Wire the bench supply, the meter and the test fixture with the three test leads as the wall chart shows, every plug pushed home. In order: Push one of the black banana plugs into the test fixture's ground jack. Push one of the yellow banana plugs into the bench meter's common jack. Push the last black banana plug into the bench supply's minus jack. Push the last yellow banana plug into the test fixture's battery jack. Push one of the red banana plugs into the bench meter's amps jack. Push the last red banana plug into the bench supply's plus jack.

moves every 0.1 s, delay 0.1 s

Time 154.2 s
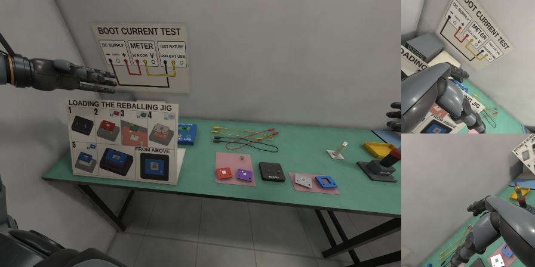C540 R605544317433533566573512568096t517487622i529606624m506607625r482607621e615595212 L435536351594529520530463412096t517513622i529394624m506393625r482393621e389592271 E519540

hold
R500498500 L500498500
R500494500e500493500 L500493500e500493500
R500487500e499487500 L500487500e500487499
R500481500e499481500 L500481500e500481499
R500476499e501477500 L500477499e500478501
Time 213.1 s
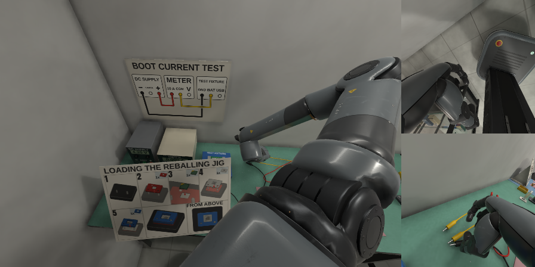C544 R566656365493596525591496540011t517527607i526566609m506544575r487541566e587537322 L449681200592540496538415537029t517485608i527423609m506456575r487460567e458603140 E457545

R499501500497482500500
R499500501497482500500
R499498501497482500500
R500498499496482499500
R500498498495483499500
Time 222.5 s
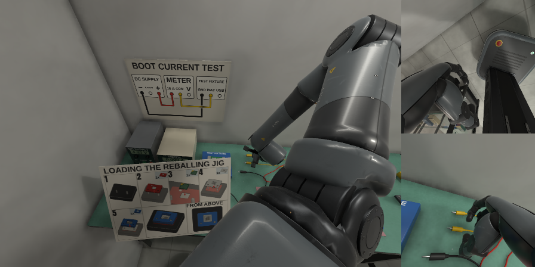C544 R566656361485599502546505589015t517523608i526565609m506544575r487541566e573522326 L449681200592540496538415537029t517485608i527423609m506456575r487460567e458602140 E457545

R500501501500499501500t500500499i500499499
R498509504500497501500t500501500i500501500
R497517507500495500500t500502500i500499499
R498519506500495500500t501505499i500496498m500500498r500500498
R499517504t501507498i500493497m500500497r500500497
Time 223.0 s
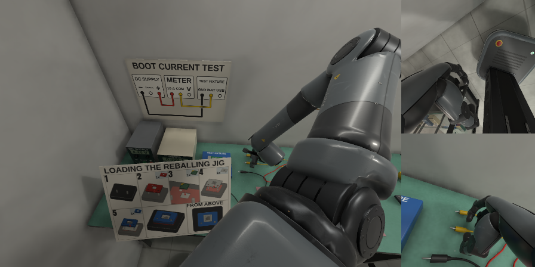C544 R565661363485599501541505591012t517526607i526565608m506544575r487541566e578526325 L449681200592540496538415537029t517485608i527423609m506456575r487460567e458602140 E457545

R500514502t500500501i500502501m500500501r500499501
R499510500t499498501m500500502
R499508500500499500500r500500502
R499506500
R500503500
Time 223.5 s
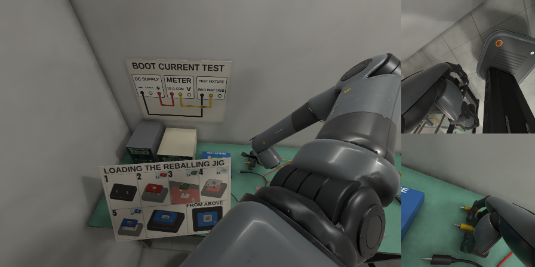C544 R565667364484599501540505592010t517528607i526565608m506544575r487540567e586536322 L449681200592540496538415537029t517485608i527423609m506456575r487460567e458602140 E457545

hold
hold
R500503500t500505500i499496501
hold
hold
Ri499496500
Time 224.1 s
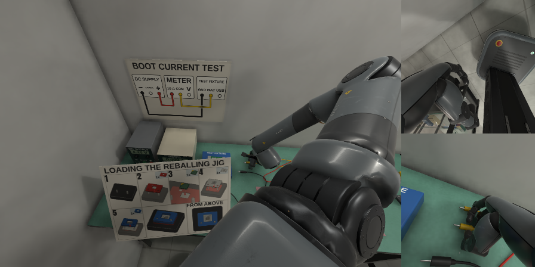C544 R565667364485599502539504592005t517531607i525563608m506544575r487540567e587537322 L449681200592540496538415537029t517485608i527423609m506456575r487460567e458603141 E457545

hold
R500502498t500501500i499496500
R500501498t500502501i499496501
Rt500502501
Rt500499500i500501500
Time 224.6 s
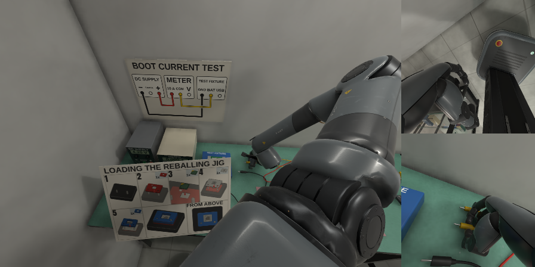C544 R565667364484599501539505592001t517533608i525558609m506544575r487540567e587536322 L449681200592540496538415537029t517485608i527423609m506456575r487460567e458603140 E457545

Rt501501499i500499499m500500499r500500499
Rt501504498i500496498m500500497r500500497
R500499499t501505498i500494498
R500496499m500500497r500500497
R500493500t501506498i500494498m500500497r500500497
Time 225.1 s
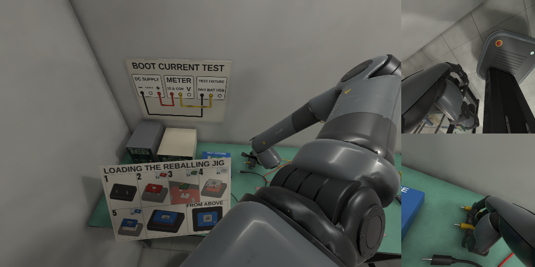C544 R565667364484599501539505592000t517534607i525557608m506544572r487540564e587536322 L449681200592540496538415537029t517485608i527423609m506456575r487460567e458602140 E457545

R500490499m500500497r500500497
R500485499m500500497r500500497
R500481500t501507497i499494497m500500497r500500497e482477505
R500487500m500500497
Rm500500497r500501498
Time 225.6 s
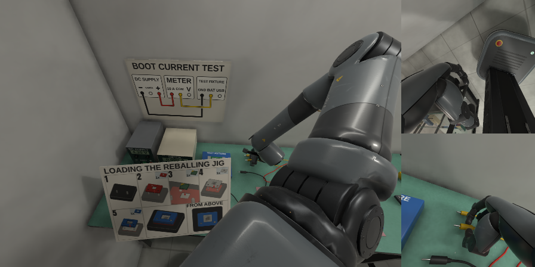C544 R565660364484599501539505592000t516535607i525556608m506544567r487540559e579528325 L449681200592540496538415537029t517485608i527423609m506456575r487460567e458603140 E457545

R501500500
Rm500501498r500501499
R500499501500501500500
R498498500501506501500r500501499
R497496500502511503500
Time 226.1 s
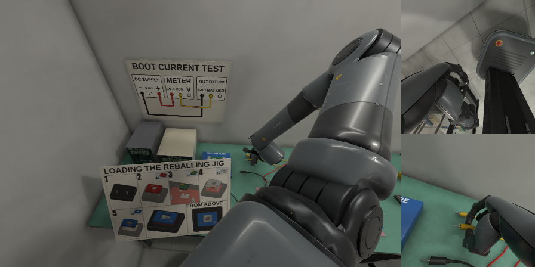C544 R565660364484599501541505591000t516535607i525556608m506545564r487542557e578526325 L449681200592540496538415537029t517485608i527423609m506456575r487460567e458603140 E457545

R497495500502514504500
R497494500502517504500
R496493499502518504500
R495492499503518504500
R494491499503518505500
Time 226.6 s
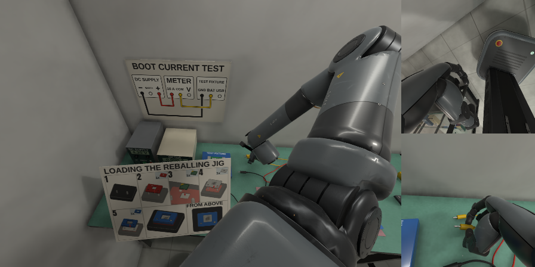C544 R563656364479597511566506575000t516535607i525556608m506545564r486542557e578526325 L449681200592540496538415537029t517485608i527423609m506456575r487460567e458603140 E457545

R493491500502518506500
R492491499501518506500
R491490497500518507500
R490489496498517508500
R488487495496516509500
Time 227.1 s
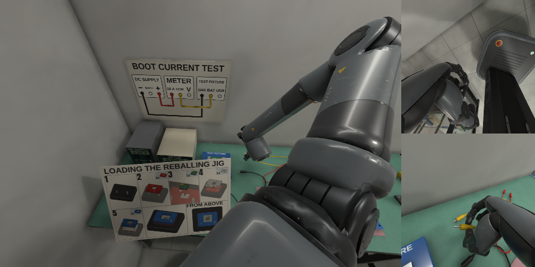C544 R558651363473594522586514548000t516535607i525556608m506545564r486542557e576523324 L449681200592540496538415537029t517485608i527423609m506456575r487460567e458603140 E457545

R488486492494515509500
R487486490493515509500
R485486489492514510500t503506498i499493496
R484485487491513510500e490480489
R481484487490513510500e499484486
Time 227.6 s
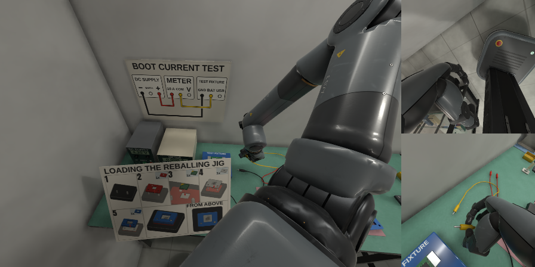C544 R550643358463591520592534519000t516535607i525556608m506545564r486542557e568512322 L449681200592540496538415537029t517485608i527423609m506456575r487460567e458603140 E457545

R479484486490513510500e504487486
R479484485489512509500e507490486
R478485484487511509500
R478486483485509509500
R479486483484508509500
